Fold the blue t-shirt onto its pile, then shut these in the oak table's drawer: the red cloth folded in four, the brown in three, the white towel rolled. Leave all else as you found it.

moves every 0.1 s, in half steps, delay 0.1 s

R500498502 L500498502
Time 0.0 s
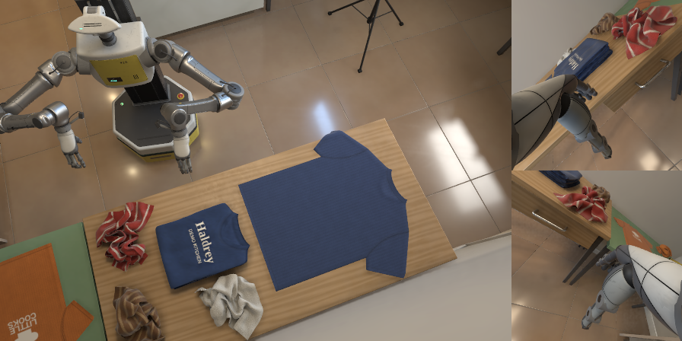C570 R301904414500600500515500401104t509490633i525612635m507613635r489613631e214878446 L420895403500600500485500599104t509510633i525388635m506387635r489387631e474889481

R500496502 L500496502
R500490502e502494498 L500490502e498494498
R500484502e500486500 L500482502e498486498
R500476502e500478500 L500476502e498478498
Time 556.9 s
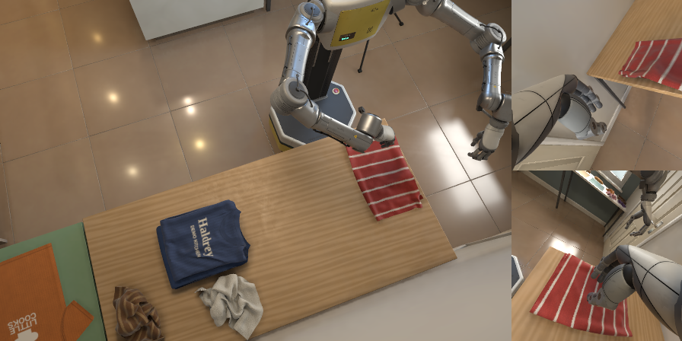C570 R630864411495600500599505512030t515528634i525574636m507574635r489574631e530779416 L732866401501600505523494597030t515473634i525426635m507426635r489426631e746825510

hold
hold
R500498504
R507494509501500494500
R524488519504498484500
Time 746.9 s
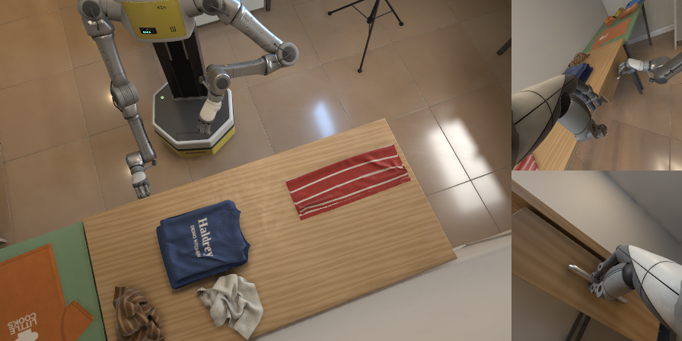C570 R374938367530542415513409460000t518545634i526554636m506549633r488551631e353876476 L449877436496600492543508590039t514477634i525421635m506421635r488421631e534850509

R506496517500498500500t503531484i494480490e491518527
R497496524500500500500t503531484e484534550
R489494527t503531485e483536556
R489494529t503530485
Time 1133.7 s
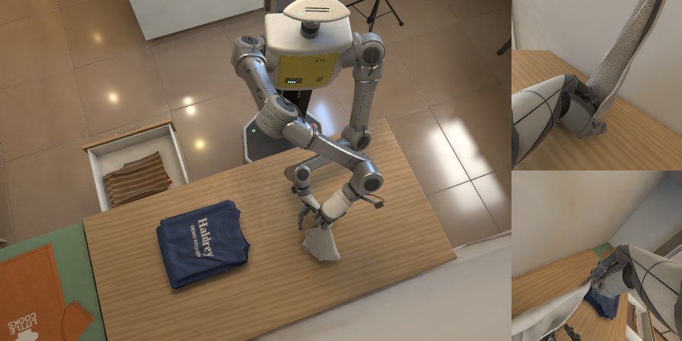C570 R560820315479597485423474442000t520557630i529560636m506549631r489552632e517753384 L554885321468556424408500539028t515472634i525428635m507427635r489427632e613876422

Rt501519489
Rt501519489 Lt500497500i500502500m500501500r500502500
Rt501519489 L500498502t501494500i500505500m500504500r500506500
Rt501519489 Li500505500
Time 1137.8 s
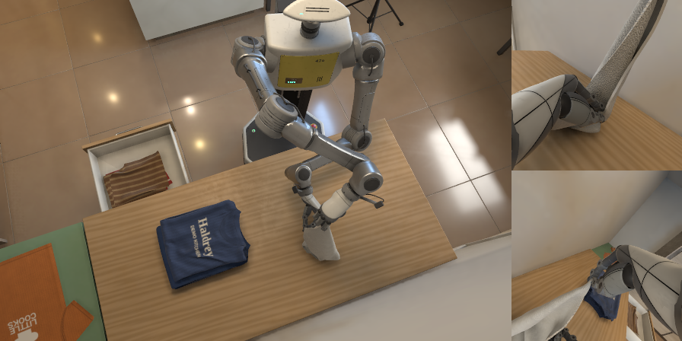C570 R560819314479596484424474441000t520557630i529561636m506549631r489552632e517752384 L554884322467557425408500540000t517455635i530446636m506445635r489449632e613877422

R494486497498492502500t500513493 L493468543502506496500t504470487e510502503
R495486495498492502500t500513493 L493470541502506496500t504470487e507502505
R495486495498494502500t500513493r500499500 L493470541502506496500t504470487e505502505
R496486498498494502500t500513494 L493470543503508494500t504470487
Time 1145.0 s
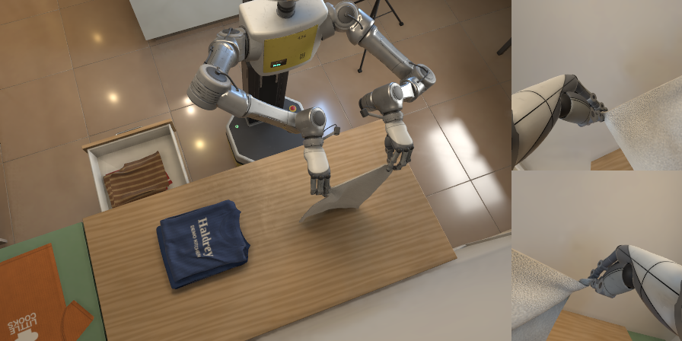C570 R555796336505582443507443418000t520555631i529561637m506548631r489551632e467736398 L616795357503581441472557577000t518454635i530446636m506446635r489449632e661819456

Rt501515492 Lt503471487
Rt501515492 Lt503471487
Rt501515492 Lt503471487
Rt501515492 Lt503471487
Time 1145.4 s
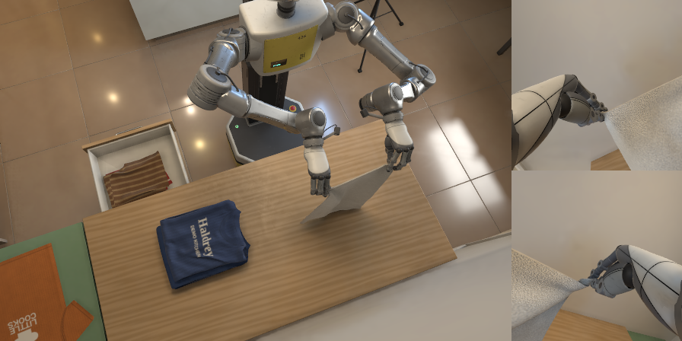C570 R555796336505582443507443418000t520555631i529561637m506548631r489551632e467736398 L616795357503581441472557577000t518454635i530446636m506446635r489449632e661819456

Rt501515492 Lt503471487
Rt501515492 Lt503471487
Rt501515493 Lt503471487
Rt501515493 Lt503471487
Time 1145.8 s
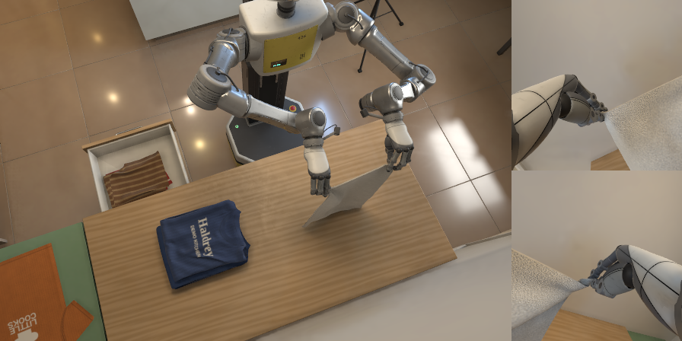C570 R555796336505582443507443418000t520555631i528561637m506548631r489551632e467736398 L616795357503581441472557577000t518454635i530446636m506446635r489449632e661819456

Rt501515492 Lt503471487
Rt501515492 Lt503471487
Rt501515492 Lt503471487
Rt501515492 Lt503471487
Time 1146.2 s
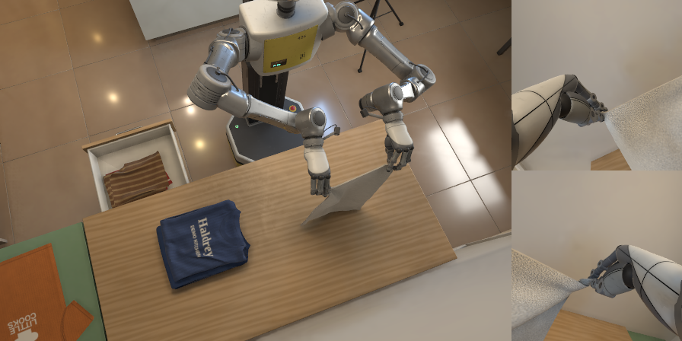C570 R555796336505582443507443418000t520555631i529561637m506548631r489551632e467736398 L616795357503581441472557577000t518454635i530446636m506446635r489449632e661819456

Rt501515492 Lt503471487
Rt501515492 Lt503471487
Rt501515492 Lt503471487
Rt501515493 Lt503471487
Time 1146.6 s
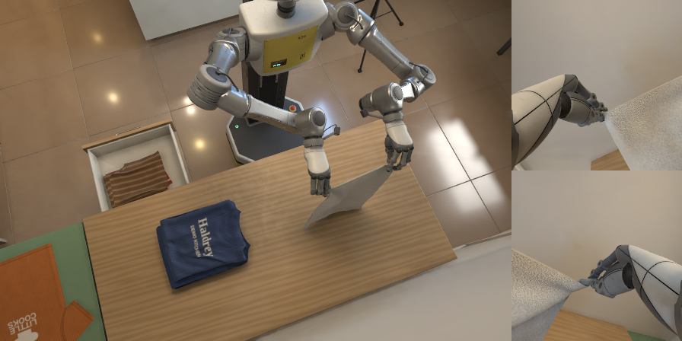C570 R555796336505582443507443418000t520555631i528561637m506548631r489551632e467736398 L616795357503581441472557577000t518454635i530446636m506446635r489449632e661819456

Rt501515493 Lt503471487
Rt501515492 Lt503471487
Rt501515492 Lt503471487
Rt501515492 Lt503471487
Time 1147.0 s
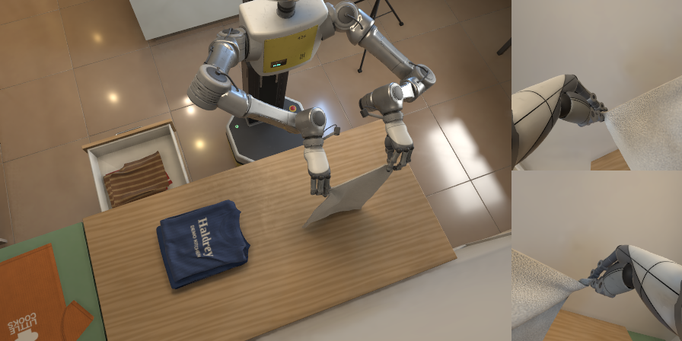C570 R555796336505582443507443418000t520555631i529561637m506548631r489551632e467736398 L616795357503581441472557577000t518454635i530446636m506446635r489449632e661819456

Rt501515492 Lt503471487
Rt501515492 Lt503471487
Rt501515492 Lt503471487
Rt501515492 Lt503471487
Rt501515493 Lt503471487
R501498494t501515493 L501498494t503471487
R510500467498498496500t501515492 L510498467496500500500t503471487
R517502442497494492500t501515492 L519500444494500497500t503471487
R518504432495494489500t501515492e511534477 L522502432494502497500t503471487
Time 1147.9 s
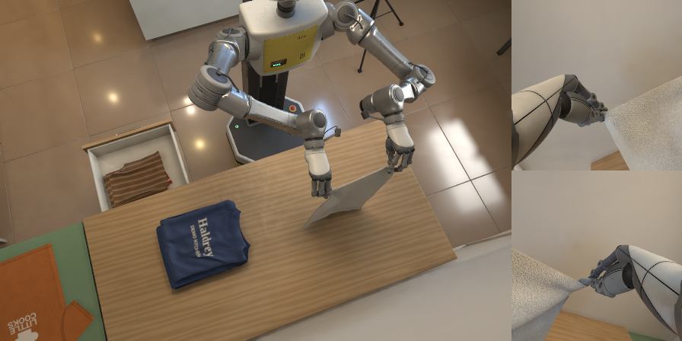C570 R556796333506582443507442418000t520555631i529561637m506548631r489551632e468737397 L617795354503580440472558577000t518454635i530446636m506446635r489449632e661819455

R518502430495494489500t501515492e515532478 L524500432494502499500t503471487
R520500434493494489500t501515492e515536476 L524498436492500499500t503471487
R519500438493494489500t501515492e517540476 L523496438492500497500t503471487
R518500436493494489500t501515492e519542476 L521498438492500497500t503471487
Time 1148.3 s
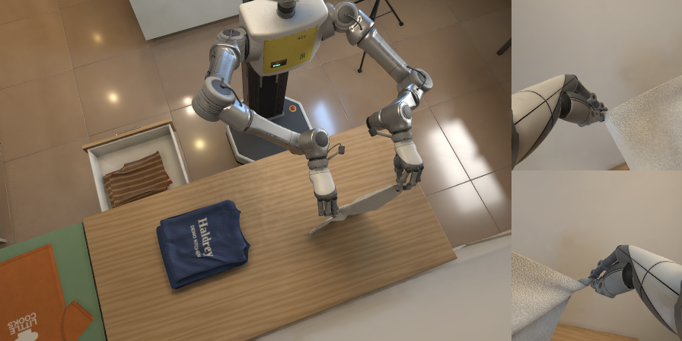C570 R562797315515579441506439421000t520555631i528561637m506548631r489551632e471745392 L623796336504578437474561575000t518454635i530446636m506446635r489449632e656819450

R518502434495494491500t501515492e521544476 L522500436492500499500t503471487
R517504440495496493500t501515493e527542477 L521502440492500499500t503471487
R517504444493498495500t501515493e533540480 L519504446492500497500t503471487
R518504448492500497500t501515493e536540482 L518504450490500497500t503471487
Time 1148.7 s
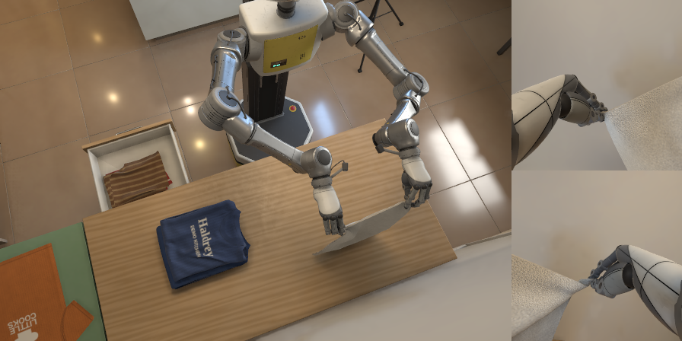C570 R566798301521576439505437423000t519555631i528561637m506548631r489551632e476753388 L628797322505575434475564572000t518454635i530446636m506446635r489449632e651818444

R518504450492500497500t501515492e540542483 L518504450492500499500t503471487
R518502448493500495500t501515492e540544485 L520504448492500499500t503471487
R516506448492500497500t501515492e542546485 L518504448492500497500t503471487
R516506448492500497500t501515492e546550485 L518504448492500497500t503471487
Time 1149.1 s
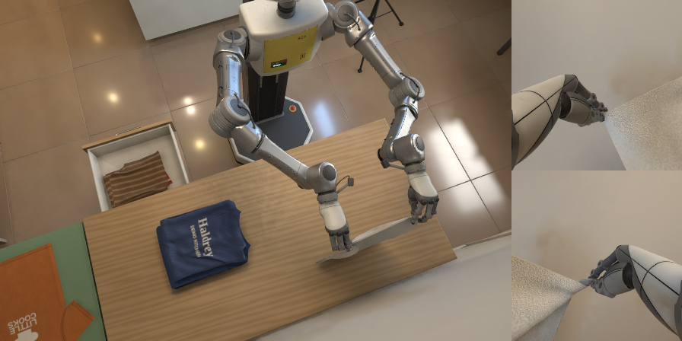C570 R570799290522574436504434425000t519555631i528561637m506548631r489551632e482758386 L632798311505572431476568569000t518454635i530446636m506446635r489449632e647817441

R514506453492500497500t501516492e544548489 L517506456t503471487
R510508471t501516492 L509508473496500500500t503471487
R503510488t501516492 L503510488t503471487
R500512496t501516492 L502512496t503471487
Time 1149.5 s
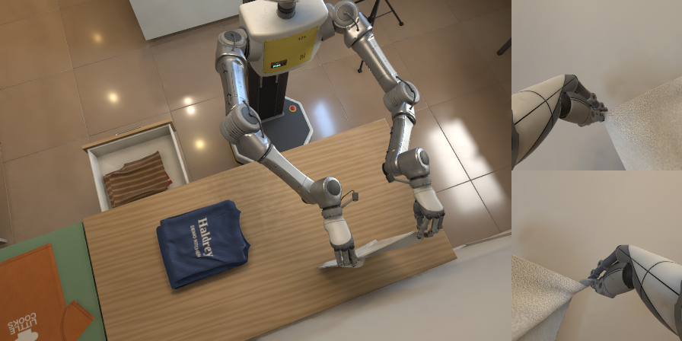C570 R574801280523571434503431427000t519555631i528561637m506548631r489551632e489766384 L635800301506570429477570568000t518454635i530446636m506446635r489449632e641815436

R500514496t501516492 L502512496t503471487
R503514494t501516492 L503514494t503471487
R501516494t501516492 L502518496t503471487
R498526504t501516492 L499528506t503471487
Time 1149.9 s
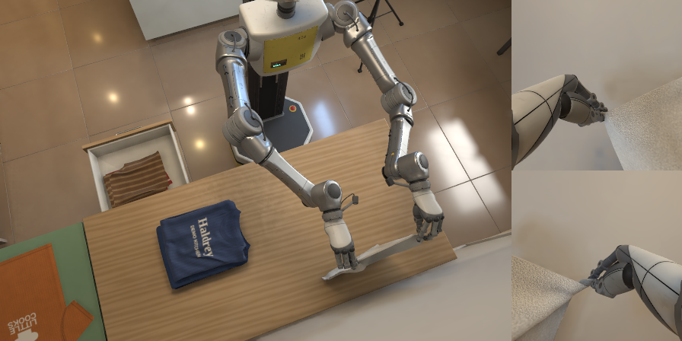C570 R575805278523571433503431428000t519555631i528561637m506548631r489551632e491769383 L636803299506570429477571567000t518454635i530446636m506446635r489449632e639817435

R494534515t501516492 L494532515t503471487
R492536519t501516492e499524494 L494534517t503471487
R491538521t501516492e497522496 L493538521t503471487
R488540533t501516492e486516496 L488542533t503471487
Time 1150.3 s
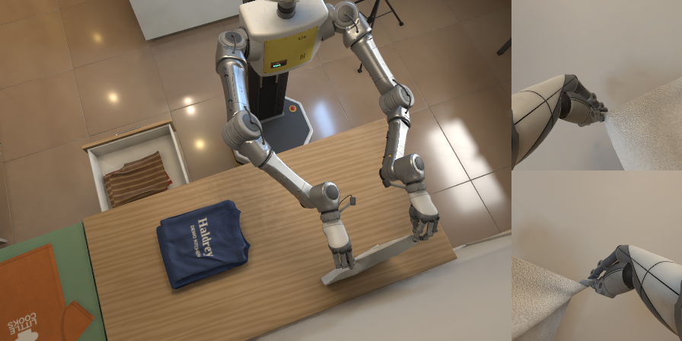C570 R574812280523571433503431428000t519555631i528561637m506548631r489551632e490773382 L635810301506570429477571567000t518454635i530446636m506446635r489449632e639823437

R485542543t501516492e482512496 L485542544t503471487
R482544548t501516492e478516495 L484542550t503471487
R482544550t501516492e478518495 L484542550t503471487
R482544548t501516492e482518496 L482544548t503471487
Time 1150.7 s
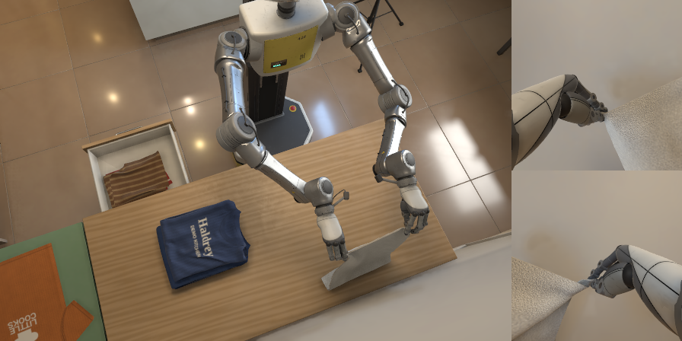C570 R571821288523570433503430428000t519555631i528561637m506548631r489551632e484774381 L633820309507570428477571567000t518454635i530446636m506446635r489449632e642833444

R482544546t501516492e486518496 L482544548t503471487
R482546548502500500500t501516492e486516496 L482544548502500500500t503471487e510538533
R482544550504498500500t501516492e486514496 L484542548t503471487e510532533
R482544550504500502500t501516492 L484542550504500500500t503471487
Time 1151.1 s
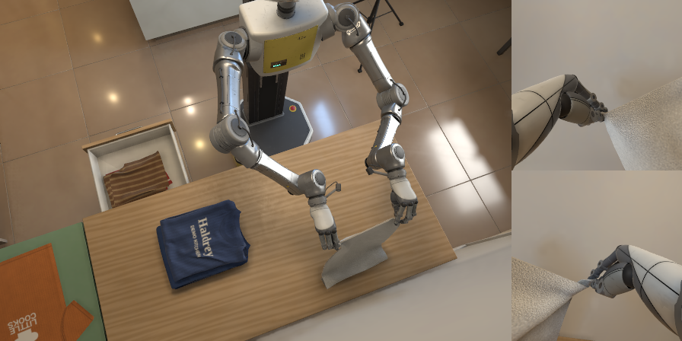C570 R568832298523571433503431428000t519555631i528561637m506548631r489551632e479777380 L629830320507570429476571567000t518454635i530446636m506446635r489449632e645843452

R482544550504500502500t501516492 L482544550t503471487
R482544548504500502500t501516492 L482544550504500502500t503471487
R482544548504500500500t501516492e496518498 L484544548504500502500t503471487
R482544548504500500500t501516492e498518498 L484544548504502500500t503471487
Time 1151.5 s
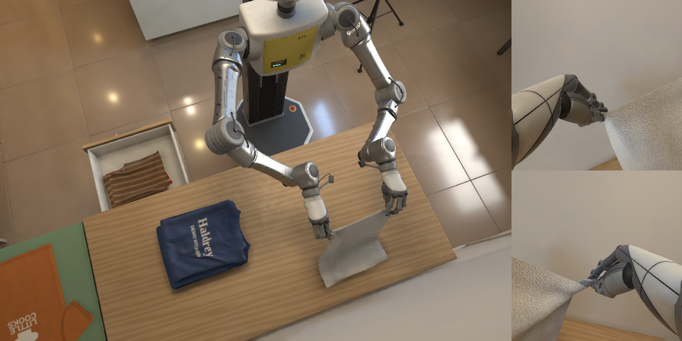C570 R564842309523572435504433426000t519555631i528561637m506548631r489551632e475780380 L625840330506571430476569568000t518454635i530446636m506446635r489449632e646852461

R482542550504500502500t501516492e496522498 L484544550504502500500t503471487
R482542550504500502500t501516492e496524498 L484542550504500500500t503471487
R484542548t501516492e486540496 L482542548t503471487
R482544548504500500500t501516492e478554497 L482542548502500500500t503471487
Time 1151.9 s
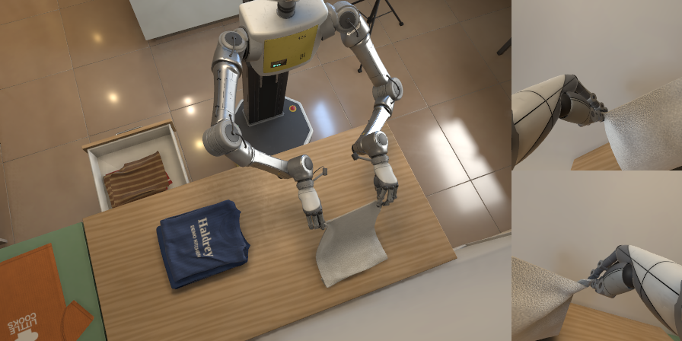C570 R560851320522574437504434425000t519555631i528561637m506548631r489551632e473783379 L622850341505573432476567570000t518454635i530446636m506446635r489449632e646859470

R482542548t501516492e484542498 L482542548504500500500t503471487
R482542548502500500500t501516492e496532500 L482540548t503471487
R484540548t501516492 L484540550502500502500t503471487
R484542550502500502500t501516492 L484544550t503471487
